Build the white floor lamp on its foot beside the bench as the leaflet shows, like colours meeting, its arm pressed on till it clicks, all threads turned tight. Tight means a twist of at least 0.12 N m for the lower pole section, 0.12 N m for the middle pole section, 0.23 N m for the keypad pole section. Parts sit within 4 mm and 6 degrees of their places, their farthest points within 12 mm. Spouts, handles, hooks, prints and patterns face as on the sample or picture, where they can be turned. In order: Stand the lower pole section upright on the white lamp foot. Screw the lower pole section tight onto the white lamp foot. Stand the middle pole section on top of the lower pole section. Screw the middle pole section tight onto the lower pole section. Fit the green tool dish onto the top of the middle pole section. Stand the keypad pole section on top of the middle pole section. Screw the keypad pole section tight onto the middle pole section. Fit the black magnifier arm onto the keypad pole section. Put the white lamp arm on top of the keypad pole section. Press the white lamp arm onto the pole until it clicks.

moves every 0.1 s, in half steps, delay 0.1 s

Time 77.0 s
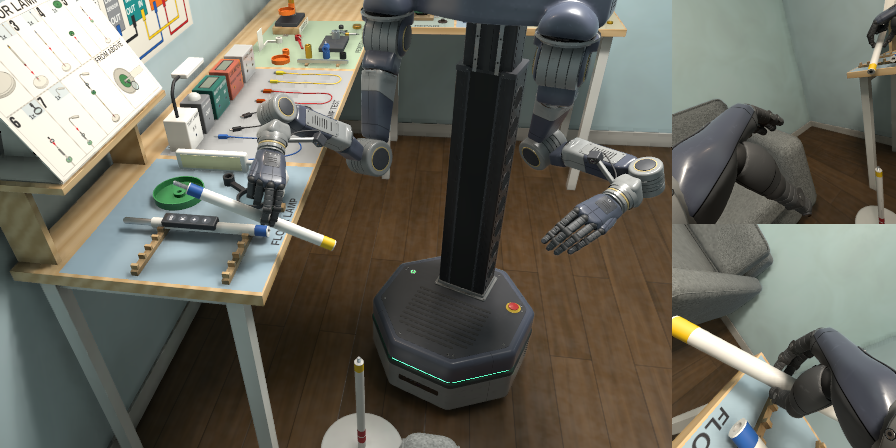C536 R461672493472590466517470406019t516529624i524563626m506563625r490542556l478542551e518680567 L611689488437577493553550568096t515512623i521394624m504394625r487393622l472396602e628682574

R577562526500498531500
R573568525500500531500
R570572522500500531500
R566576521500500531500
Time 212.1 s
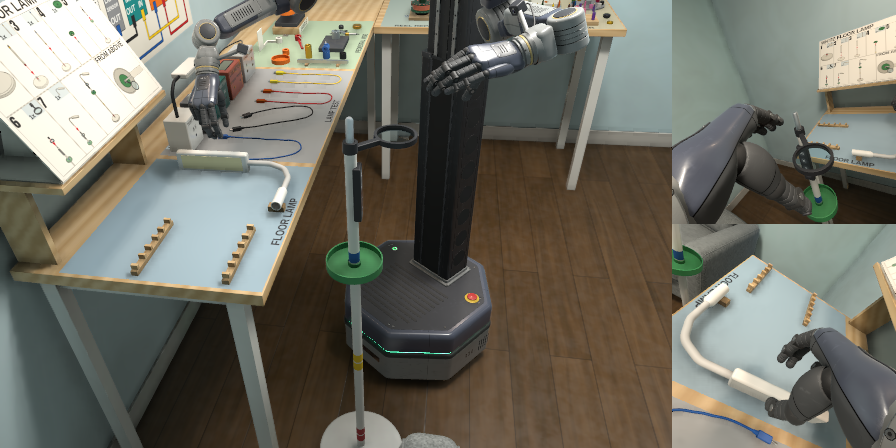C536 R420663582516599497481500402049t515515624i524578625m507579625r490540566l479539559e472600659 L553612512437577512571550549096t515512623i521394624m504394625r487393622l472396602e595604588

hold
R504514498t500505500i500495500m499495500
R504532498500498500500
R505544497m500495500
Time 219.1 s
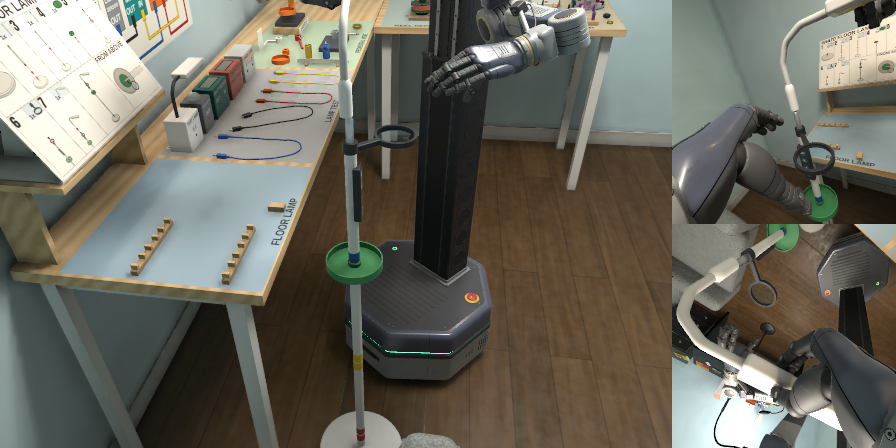C536 R504568541596501472499600500016t514531624i523562625m505562625r490538558l478542551e453582621 L553612511437577512571550549096t515512623i521394624m504394625r487393622l472396602e595604588

R499508502
R500508503
R500508503
R502508504
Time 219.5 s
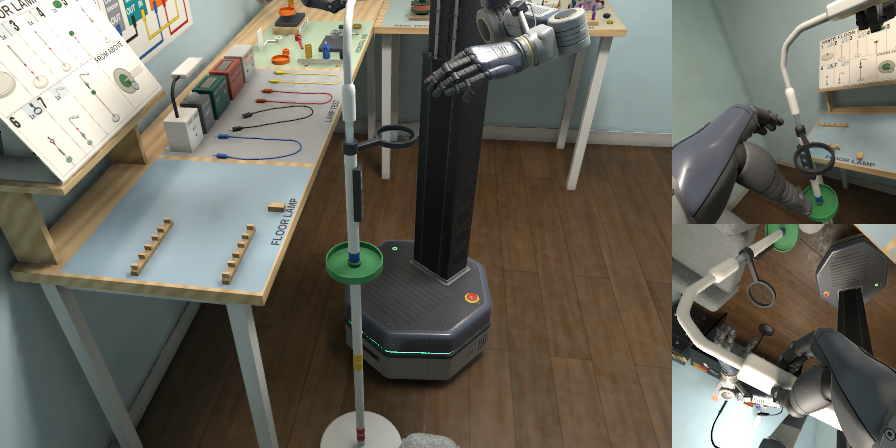C536 R505570541596502473498600500016t514531624i523562625m505562625r490538558l478542551e453583621 L553612511437577512571550549096t515512623i521394624m504394625r487393622l472396602e595604588

hold
R502500501
hold
hold
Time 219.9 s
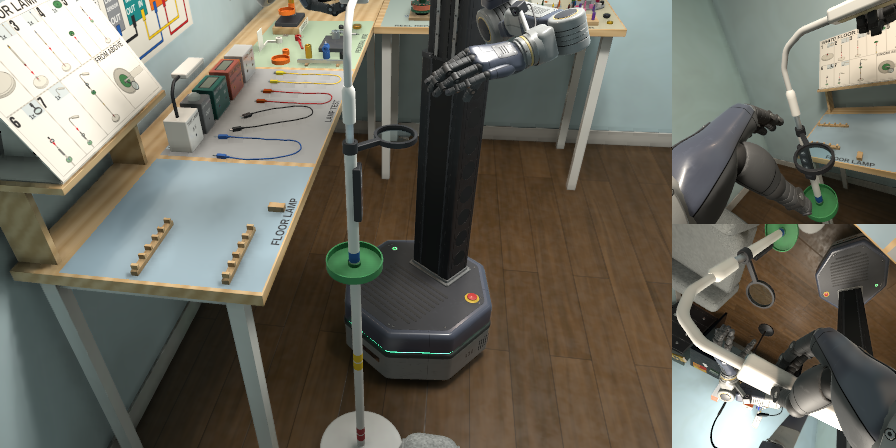C536 R505572541596502473498600500016t514531624i523562625m505562625r490538558l478542551e454583622 L553612511437577512571550549096t515512623i521394624m504394625r487393622l472396602e595604588

R502504504
R502512504
R502518504
R500524503
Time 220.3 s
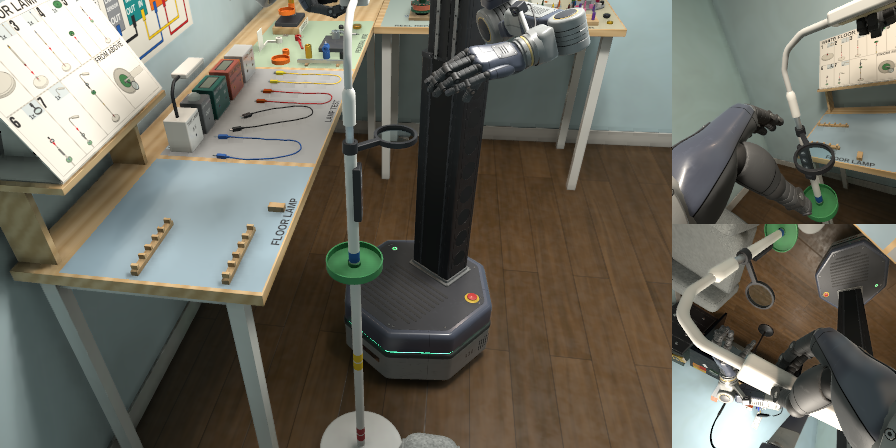C536 R505573541596502473498600500016t514531624i523562625m505562625r490538558l478542551e454584622 L553612511437577512571550549096t515512623i521394624m504394625r487393622l472396602e595604588

R500526503
R502524501
R503522503
R502520504
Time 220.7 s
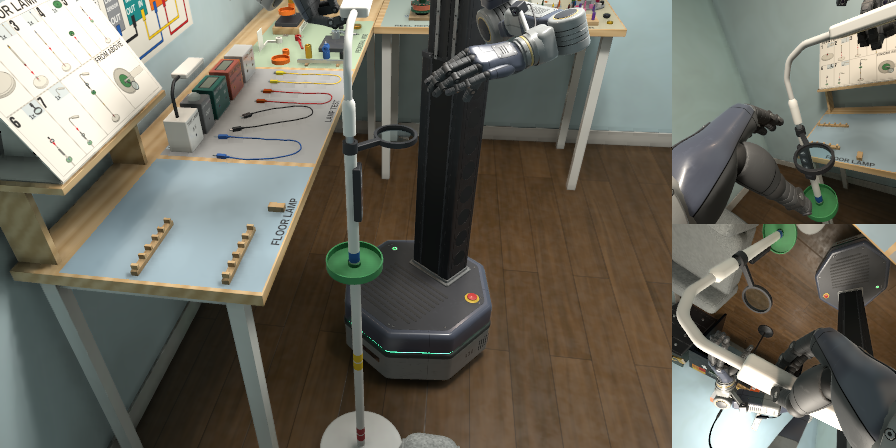C536 R505579541596502473498600500016t514531624i523562625m505562625r490538558l478542551e456587624 L553612511437577512571550549096t515512623i521394624m504394625r487393622l472396602e595604588

R500514503
R500506503
R500502503
hold
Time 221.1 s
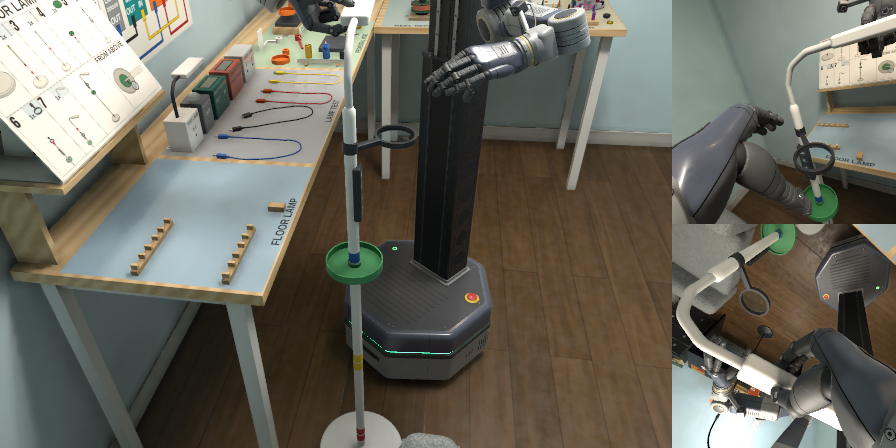C536 R505582541596502473498600500016t514531624i522562625m505562625r490538558l478542551e457588625 L553612511437577512571550549096t515512623i521394624m504394625r487393622l472396602e595604588

R502500501
hold
Rt502522493i499489496m500488495
Rt501508498i500496499m500496499
R500502503t500499500i500501500m500501500
R500504503t500498500i500502500m500502500
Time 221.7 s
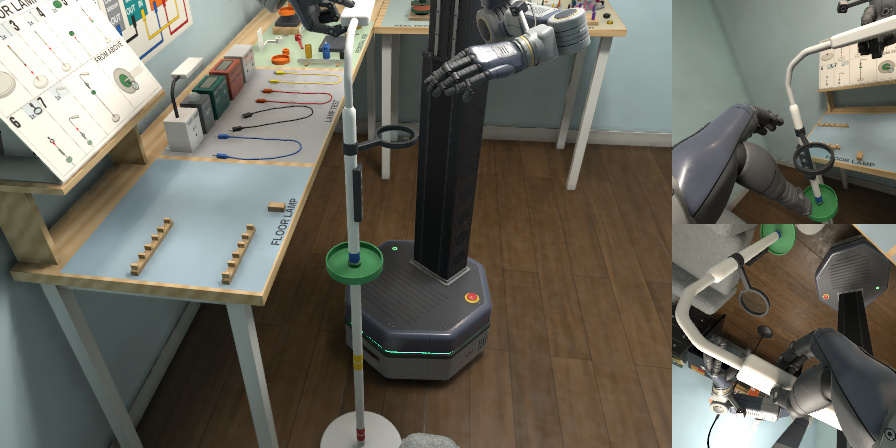C536 R505582541596502473498600500018t514529624i523562625m505562626r490538558l478542551e457589625 L553612511437577512571550549096t515512623i521394624m504394625r487393622l472396602e595604588

Rt500498500i500504500m500503500
R502502501t500497500i500505500m500504500
R500502503t501492500i500509501m500509500r500501503l500498504
R493502505t501493500i500507500m501508500r500500503l500499503
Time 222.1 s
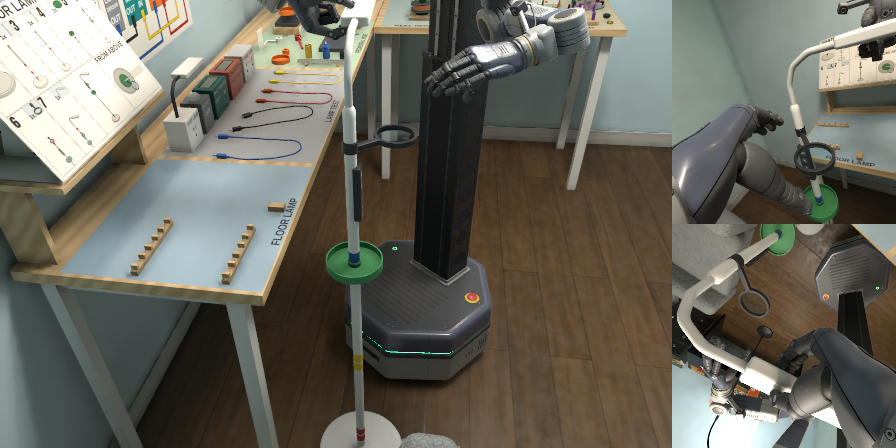C536 R505583541596502473498600500025t514526624i523567625m505566626r490538558l478542551e458589625 L553612511437577512571550549096t515512623i521394624m504394625r487393622l472396602e595604588

R482500509i501505500r500502506l501498506e491494511
R466498513r500501504l500500503
R456498515r500501503l500500503
R464498512l500500502
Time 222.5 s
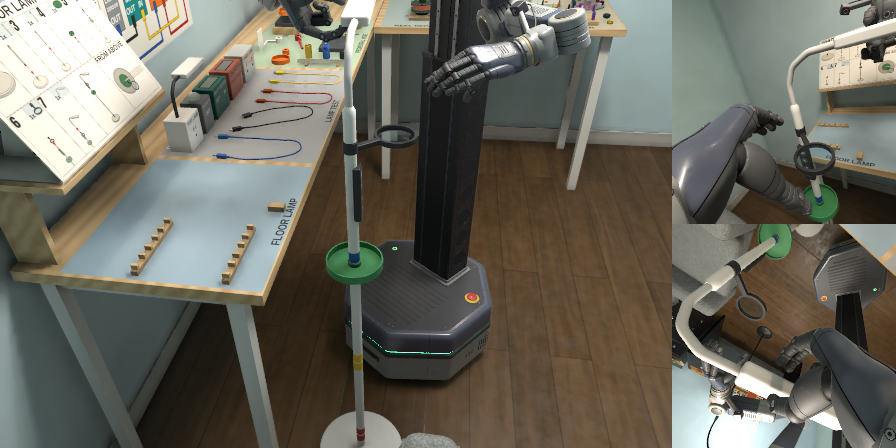C536 R499583543596502473498600500038t515520624i524573625m506573626r490539564l478540557e456588627 L553612511437577512571550549096t515512623i521394624m504394625r487393622l472396602e595604588

R478500505497500500500r500501501
R481506492489498504500r500501501
R478512479482496509500l501500501
R485516469475494511500r500500501
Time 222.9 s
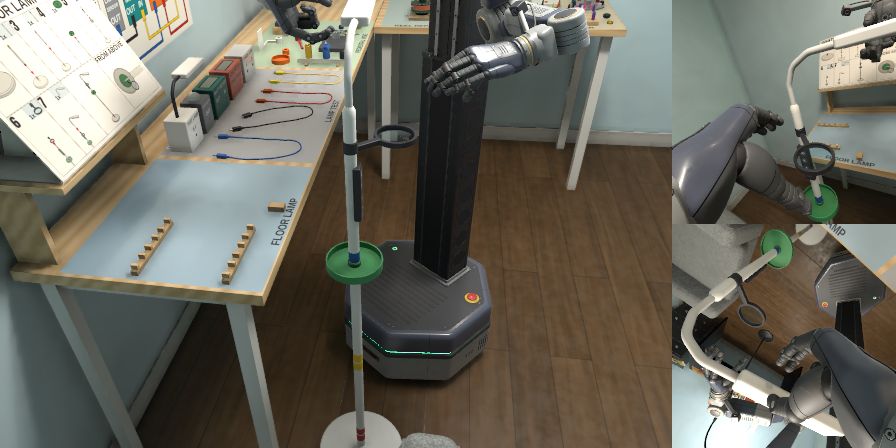C536 R493584542596502474496600495038t515520624i524573625m506573626r490540565l478540558e455587628 L553612511437577512571550549096t515512623i521394624m504394625r487393622l472396602e595604588

R493518462468492513500
R497516461467492514500l500499501
R499516460467492514500
R501516462467492514500
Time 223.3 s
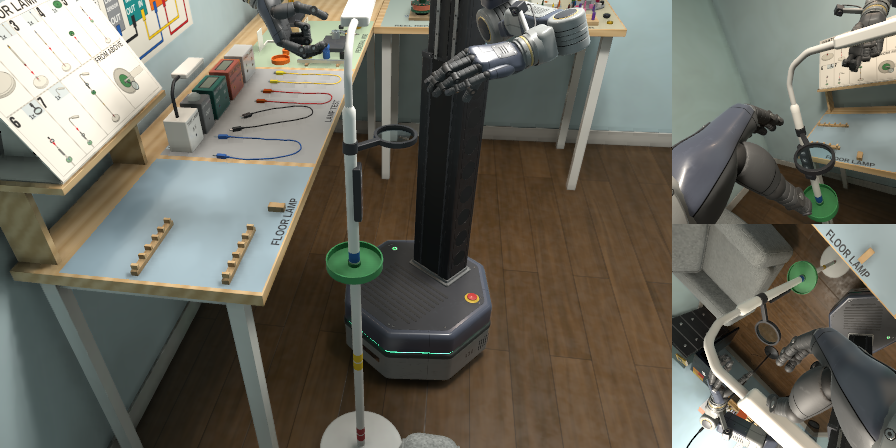C536 R491588533597506479487595472038t515520624i524573625m506573626r490540566l479539559e456587625 L553612511437577512571550549096t515512623i521394624m504394625r487393622l472396602e595604588

R501516462466494513500t500501500
R502516460466494513500
R502516463467492514500
R502516463467492514500e505500488
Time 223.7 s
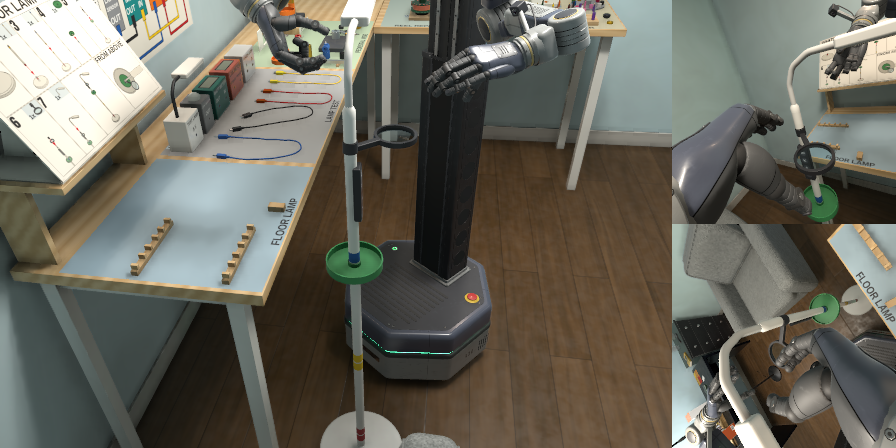C536 R491592524598512483481583447038t515520624i524573625m506573626r490540566l479539560e458589622 L553612511437577512571550549096t515512623i521394624m504394625r487393622l472396602e595604588

R501516462467494514500
R501516462467494514500
R501516462466492513500
R502516463466492513500
